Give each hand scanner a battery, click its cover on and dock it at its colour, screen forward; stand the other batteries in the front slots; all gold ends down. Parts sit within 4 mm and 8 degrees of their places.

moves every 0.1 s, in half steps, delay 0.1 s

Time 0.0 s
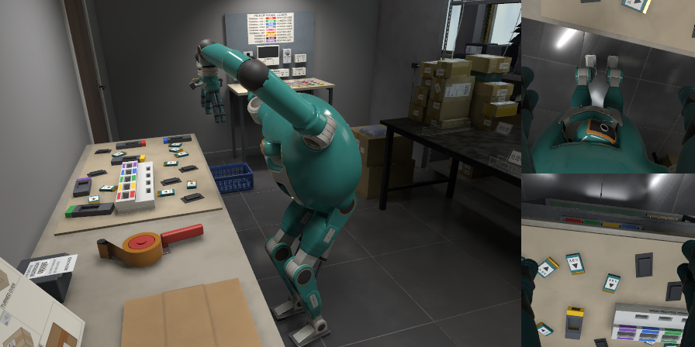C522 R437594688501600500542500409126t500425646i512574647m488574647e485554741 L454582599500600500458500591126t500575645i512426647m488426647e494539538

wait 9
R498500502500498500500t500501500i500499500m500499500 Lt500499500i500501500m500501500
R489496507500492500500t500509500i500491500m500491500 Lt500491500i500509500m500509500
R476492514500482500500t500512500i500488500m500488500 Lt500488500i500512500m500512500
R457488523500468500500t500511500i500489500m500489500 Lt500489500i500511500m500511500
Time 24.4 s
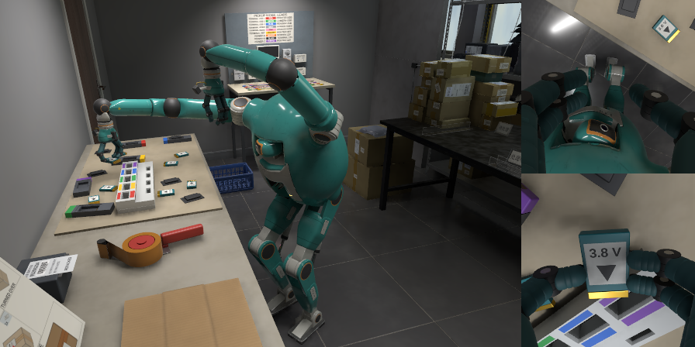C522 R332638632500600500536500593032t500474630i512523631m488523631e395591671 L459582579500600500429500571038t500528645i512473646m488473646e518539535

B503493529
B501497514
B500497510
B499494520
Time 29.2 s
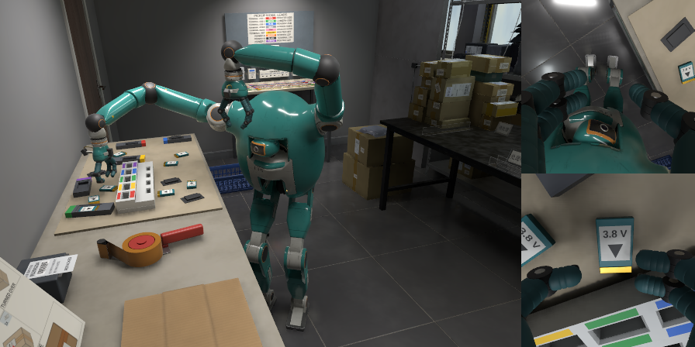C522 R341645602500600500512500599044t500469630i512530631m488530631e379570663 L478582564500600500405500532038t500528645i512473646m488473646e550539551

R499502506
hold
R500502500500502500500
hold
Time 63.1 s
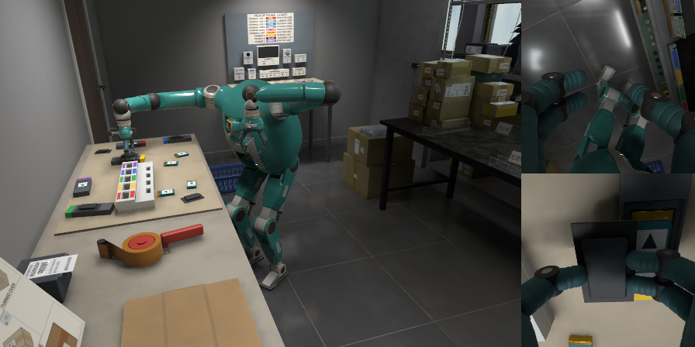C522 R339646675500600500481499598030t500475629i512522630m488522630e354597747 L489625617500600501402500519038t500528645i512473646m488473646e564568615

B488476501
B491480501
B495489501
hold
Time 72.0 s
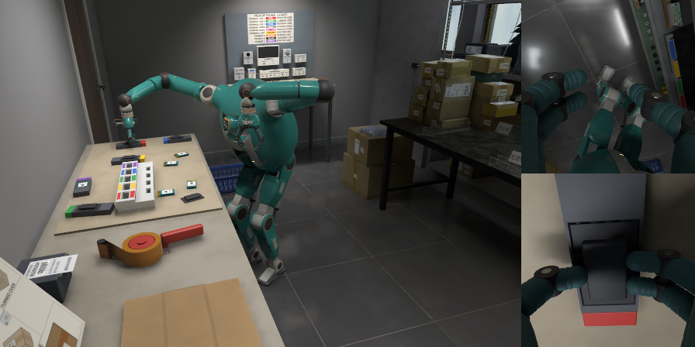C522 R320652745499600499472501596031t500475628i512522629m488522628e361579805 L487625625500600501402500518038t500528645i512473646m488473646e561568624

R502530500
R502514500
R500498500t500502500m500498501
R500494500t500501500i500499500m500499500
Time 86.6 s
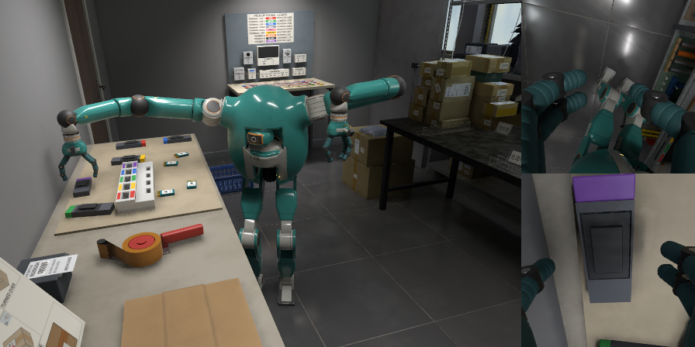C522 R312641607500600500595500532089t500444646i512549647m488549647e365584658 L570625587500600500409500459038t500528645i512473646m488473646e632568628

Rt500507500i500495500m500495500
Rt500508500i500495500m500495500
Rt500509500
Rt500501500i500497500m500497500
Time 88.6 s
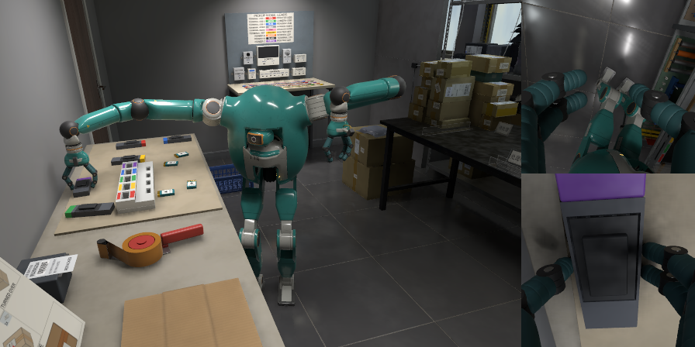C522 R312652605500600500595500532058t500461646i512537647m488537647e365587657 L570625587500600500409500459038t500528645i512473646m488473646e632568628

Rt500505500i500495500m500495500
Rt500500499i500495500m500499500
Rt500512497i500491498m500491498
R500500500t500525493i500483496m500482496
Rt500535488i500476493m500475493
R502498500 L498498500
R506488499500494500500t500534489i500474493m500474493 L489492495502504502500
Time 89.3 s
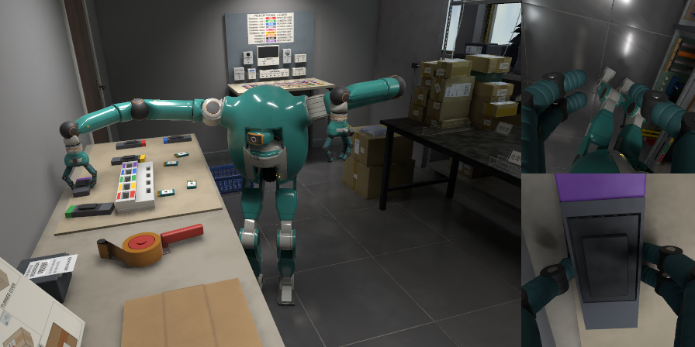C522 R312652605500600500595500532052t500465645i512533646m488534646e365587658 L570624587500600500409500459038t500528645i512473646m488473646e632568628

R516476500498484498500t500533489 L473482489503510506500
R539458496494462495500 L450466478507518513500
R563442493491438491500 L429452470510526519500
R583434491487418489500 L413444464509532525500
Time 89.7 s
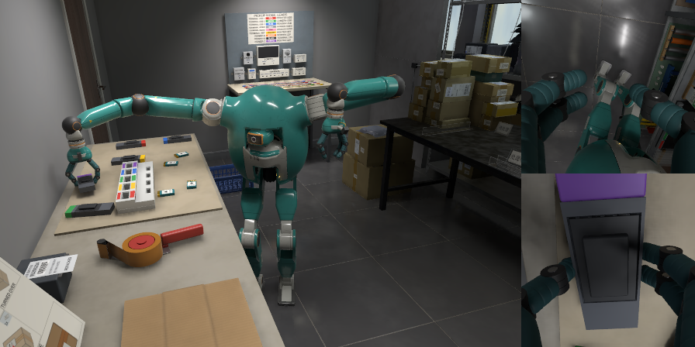C522 R323642604506600496578498563052t500465645i512533646m488534646e365580663 L557616582489599507404491474038t500528645i512473646m488473646e627566620

R596434488483406488500 L406442462509534527500
R604438487477400489500 L400454459509534529500
R608446488475398491500 L394468458507534531500e437494433
R612462488473398493500e514464538 L390484456505532531500e435500435
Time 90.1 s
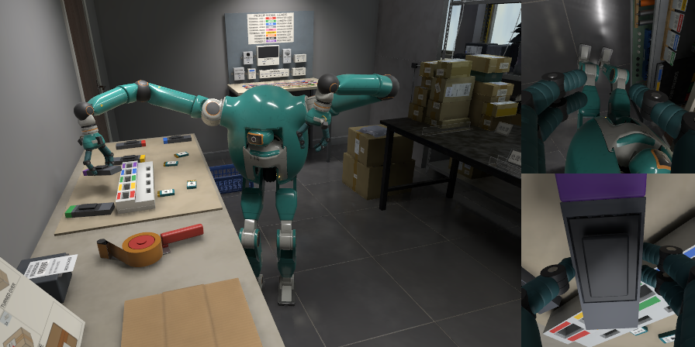C522 R345630601518598488515509598052t500465645i512533646m488534646e369567673 L534607573471594518404471498038t500528645i512473646m488473646e615564604

R616476487468400495500 L388494456502532532500e431514434
R618488485464402496500 L386502453500532532500e429526436
R622496485462402498500 L386504453500530534500e424530439
R622496485458404499500 L386506455498528536500e423536445
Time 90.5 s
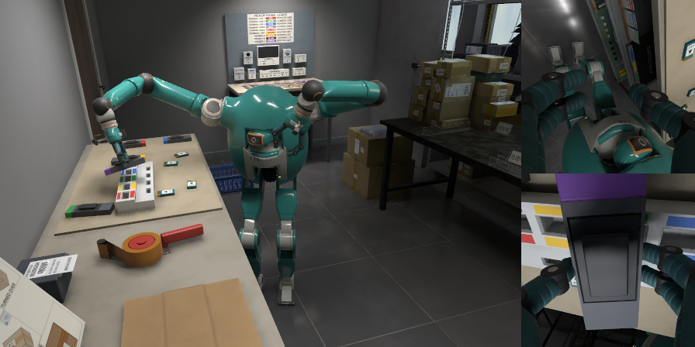C522 R368628598529594482454530583051t500465645i512533646m488534646e371562680 L512606565457586527414451517038t500528645i512473646m488473646e598568590

R622498485454406501500 L388510456496528536500e417538449
R622500485451408503500 L396516458496526534500
R623496483447410506500 L406516462495522530500
R625498483443410508500 L431516472495514524500
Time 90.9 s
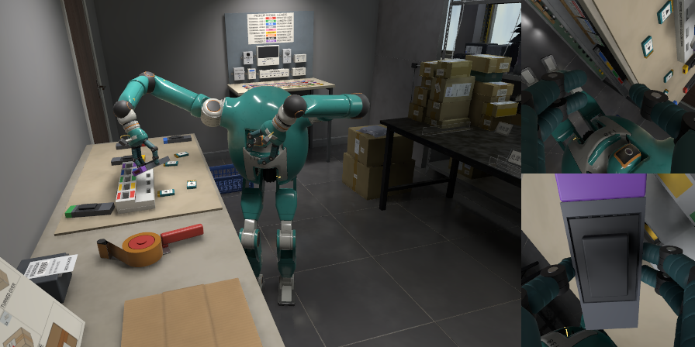C522 R398628594543586473413547512051t500465645i512533646m488534646e372563683 L487609555442573536435432535038t500528645i512473646m488473646e580577581

R624500485441412510500 L458512483496508516500
R622504485438416511500 L483504492
R620508485438420513500
R616512485438424513500 L500500500500500500500
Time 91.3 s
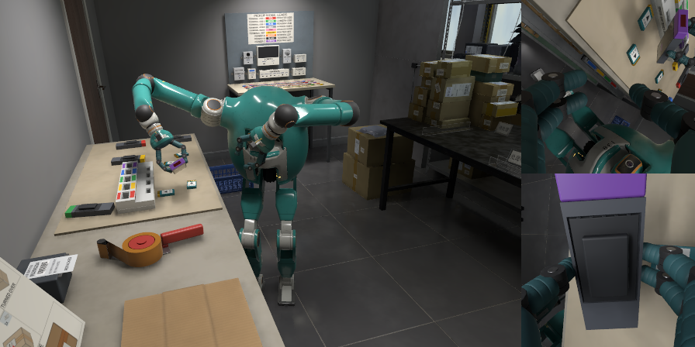C522 R424630591554577467424527441051t500465645i512533646m488534646e370566680 L483610554440571537440429537038t500528645i512473646m488473646e575580579

R606512485440432514500
R578510490453452511500
R549504493469470507500
R525500497486486502500
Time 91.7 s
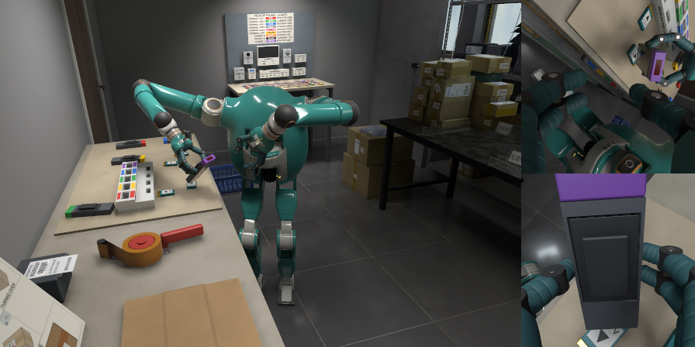C522 R439632589560571463447500415052t500465645i512533646m488534646e368570673 L483610554440571537440429537038t500528645i512473646m488473646e575581579

hold
hold
hold
B500500497
B499500489
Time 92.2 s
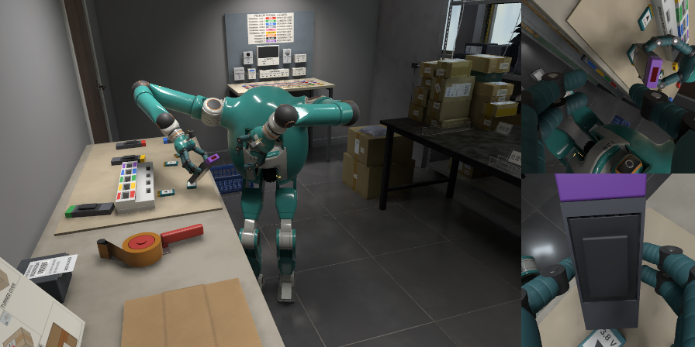C522 R439632589560571462447500415052t500465645i512533646m488534646e368570673 L482610554440571537440429537038t500528645i512473646m488473646e575581579

B499499476
L500500502 B499498463
B498498453
R500500500500498500500 B498498444
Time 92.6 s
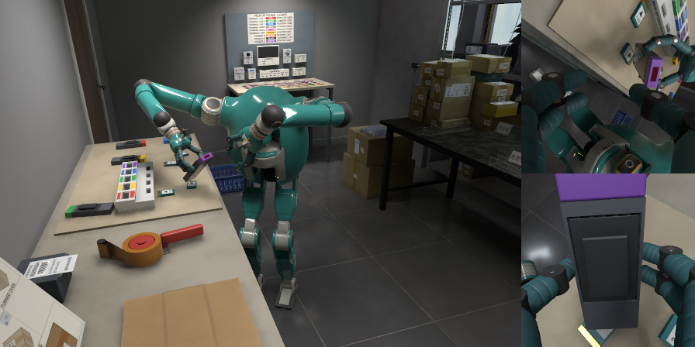C522 R427632598555571456437500422052t500465645i512533646m488534646e367570687 L466610558445571544445429544038t500528645i512473646m488473646e563581573

B498498435
B497498428
B497498425
B497498424
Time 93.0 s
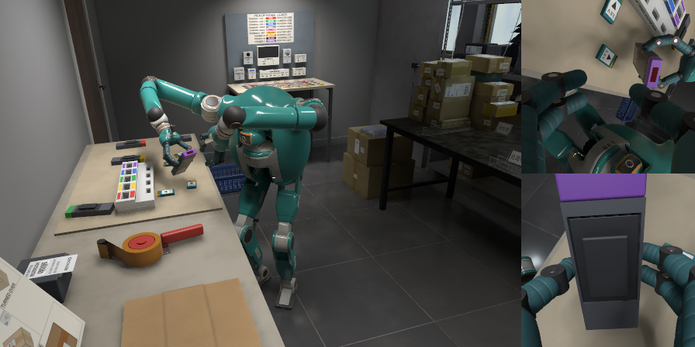C522 R412632616546571446424500435051t500465645i512533646m488534646e369571717 L442610569454571554454429553038t500528645i512473646m488473646e538581565

B497498424
B498498426
B498498431
B498498438
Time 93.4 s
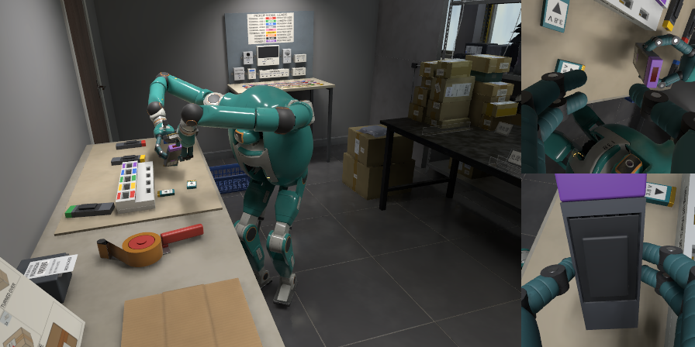C522 R398632639533571437412500453051t500465645i512533646m488534646e379571748 L418610587467571563467429562038t500528645i512473646m488473646e510581562

B498498446
B498499456
B499499467
B499499479
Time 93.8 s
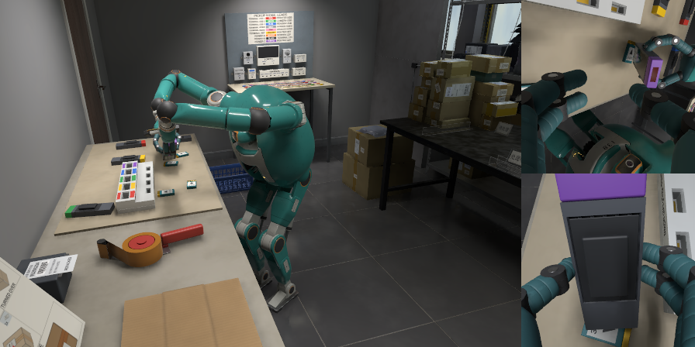C522 R393632656524571433406500466051t500465645i512533646m488534646e388571765 L404610601476571567476429566038t500528645i512473646m488473646e492581563

B500500491
B500500493
B500499483
B500498470
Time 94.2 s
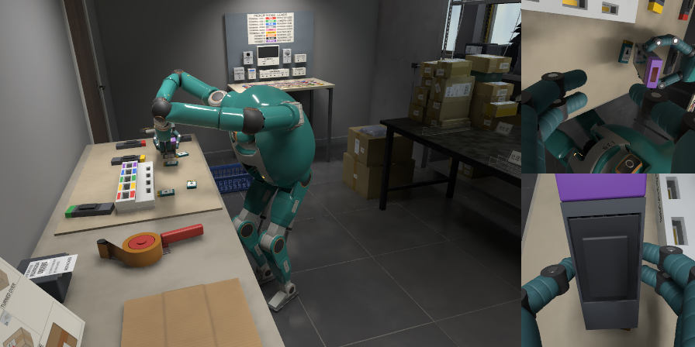C522 R391632661521571433404500470051t500465645i512533646m488534646e391571770 L400610606479570568479429567038t500528645i512473646m488473646e487581564

B500498457
B499498447
B499497438
B499497432
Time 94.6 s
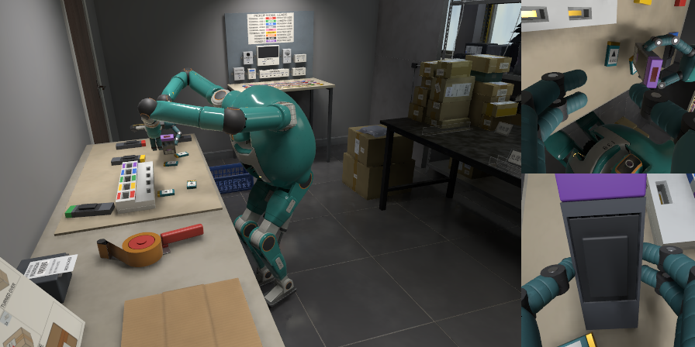C522 R387632681509571430401500487051t500465645i512533646m488534646e404571787 L387610625491571570491429570038t500528645i512473646m488473646e468581569

B500497427
B500496424
B500496423
B499496424
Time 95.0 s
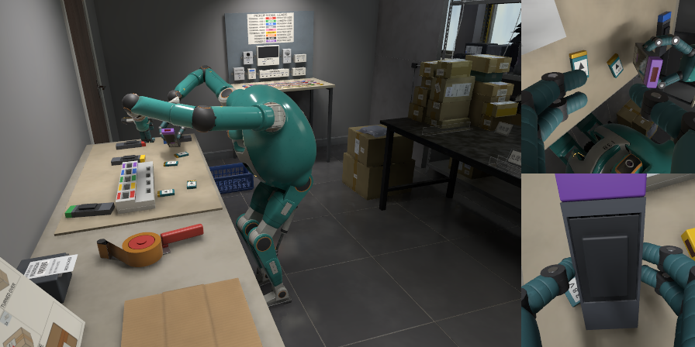C522 R387632706495571429400500507051t500465645i512533646m488534646e428571808 L376610651505571571505429570038t500528645i512473646m488473646e441581581

B499497428
B499497435
B499498443
B500498453
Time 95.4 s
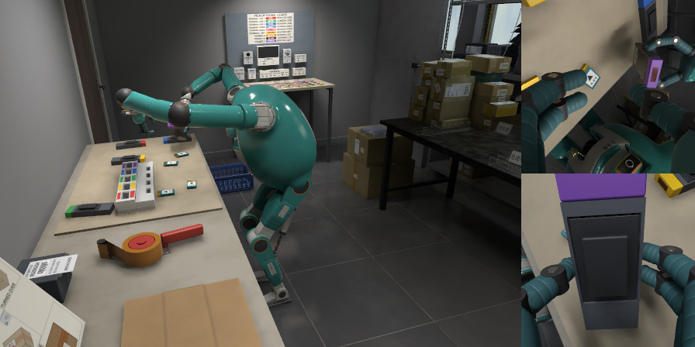C522 R393632732480571432404500528051t500465645i512533646m488534646e452571822 L370610681521571568520429568038t500528645i512473646m488473646e420581597

B500498464
B500499475
B500500488
hold
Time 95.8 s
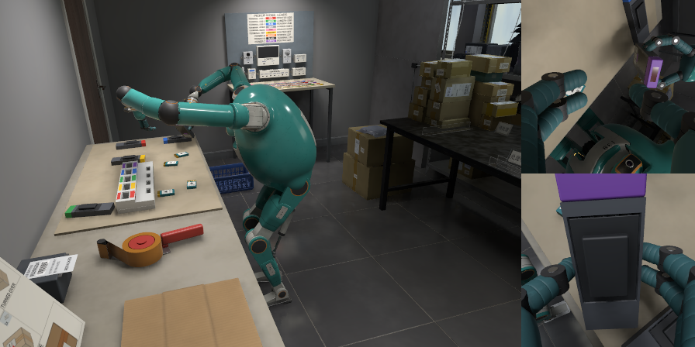C522 R396632740476571433406500534051t500465645i512533646m488534646e463571826 L370610690525571566524429566038t500528645i512473646m488473646e412581605

hold
hold
hold
hold
hold
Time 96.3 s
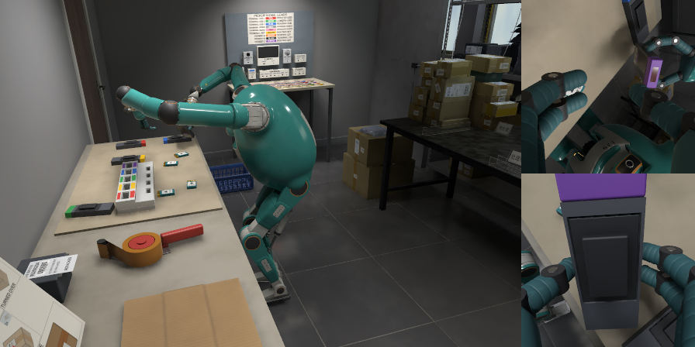C522 R395632739476571433406500534051t500465645i512533646m488534646e463571826 L369610690524571566524429566038t500528645i512473646m488473646e413581604

R491490487 L500500504
R479480470 L499500508500502500500
R462472442 L499500510
R447472418500502500500 L499500508500502500500
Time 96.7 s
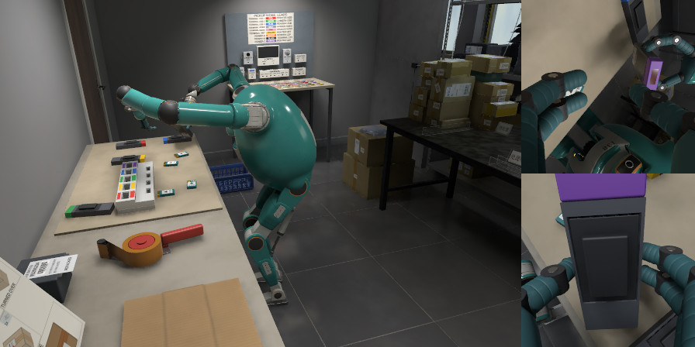C522 R391628733476571434406500534051t500465645i512533646m488534646e454575825 L369610691525571566525429566038t500528645i512473646m488473646e412581606

R438482405t500532490i500473492 L500500504
R438496407
R453504429e416528457
R471506455e449514466
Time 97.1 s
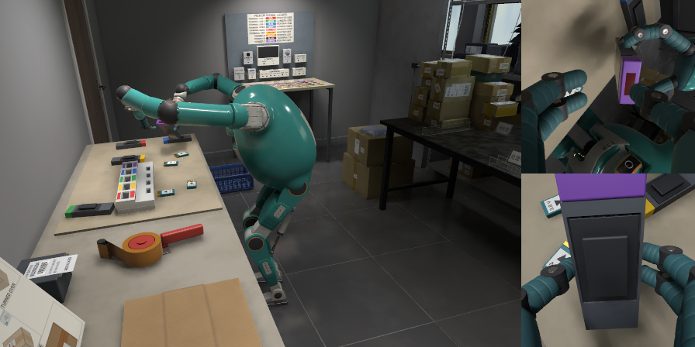C522 R378627714476571434406501535051t500465645i512533646m488534646e431585816 L369610692525571566525429566038t500528645i512473646m488473646e412581606

R488502479498502502500
hold
R500500502
R500500502
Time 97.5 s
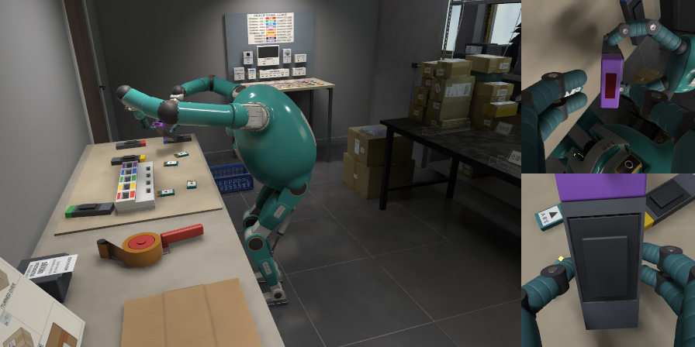C522 R377628711475570434407500536051t500465645i512533646m488534646e428586814 L369610692525571566525429566038t500528645i512473646m488473646e412581606

hold
L502500500500498500500
L506500501500496500500
L508500501500496502500
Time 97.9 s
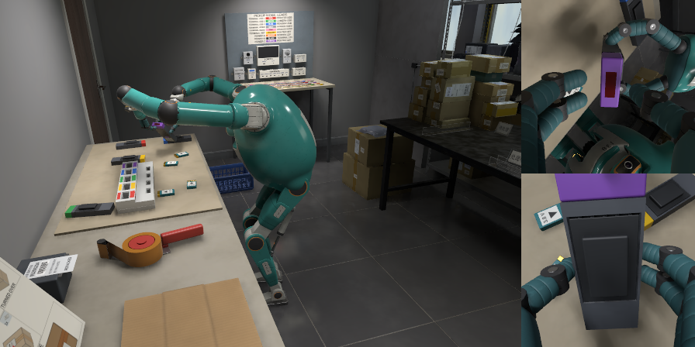C522 R377628711475570434407500536051t500465645i512533646m488534646e428586814 L370610692524571566524429566038t500528645i512473646m488473646e412581605

L508504503
L509514513500498500500
L510524523t500497500i500503500m500503500
L509528527t500496500i500504500m500504500
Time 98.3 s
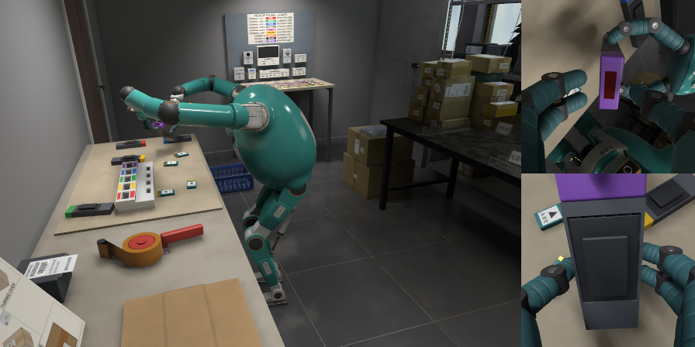C522 R377628711475570434407500536051t500465645i512533646m488534646e428586814 L372614695523571567523429567036t500527645i512474646m488474646e412582605

L508522523t500496500
L505512513t500496500i500504500m500504500
Lt500496500i500504500m500504500
L502500500t500496500i500504500m500504500
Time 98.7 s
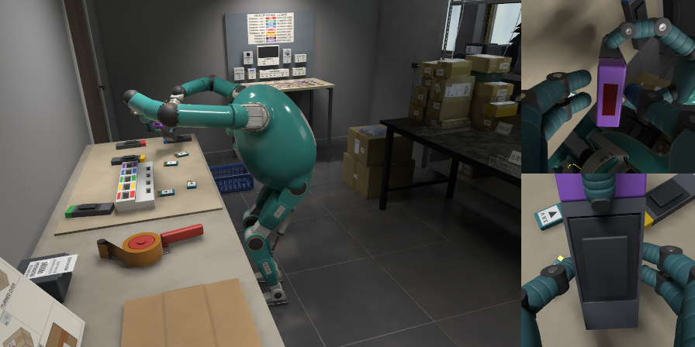C522 R377628711475570434407500536051t500465645i512533646m488534646e428586814 L373616697523571567523429567026t500522645i512479646m488479646e412583606

Lt500496500i500504500m500504500
Lt500496500i500504500m500504500
Lt500496500i500504500m500504500
Lt500496500i500504500m500504500
Lt500501500i500501500m500499500
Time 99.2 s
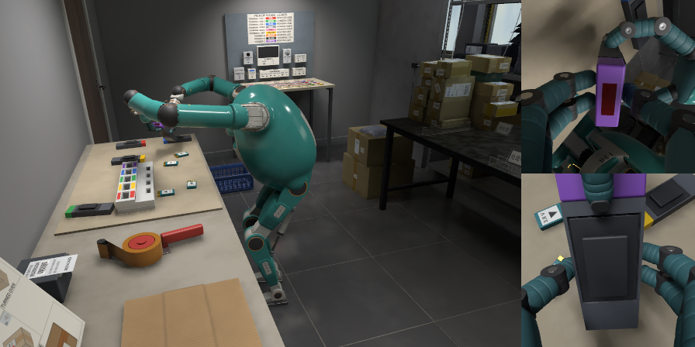C522 R377628711475570434407500536051t500465645i512533646m488534646e428586814 L373616697523571567523429567019t500519646i512483647m488483647e412583606

Lt500489496i500507498m500508498
Lt500478489i500516493m500516493
Lt500470483i500523489m500523489
Lt500472484
Lt500472485i500523490m500523490
Rt500526493i500478494m500478495
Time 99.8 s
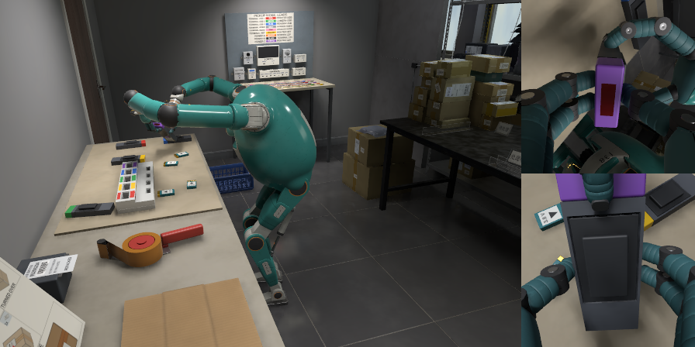C522 R377628711475570434407500536053t500464645i512534647m488534646e428586814 L373616697523571567524430567015t500516644i512484646m488484646e412583606

Rt500510499i500491499m500492499
R500498502t500499500i500501500m500501500
R501494506t500498500i500502500m500502500
R505490511t500498500i500503500m500503500 L500498498498498500500
R510480521502500500500t500497500i500504500m500504500 L499494490492492495500
R514470534504500498500t500495500i500505500m500505500 L496486481487484487500
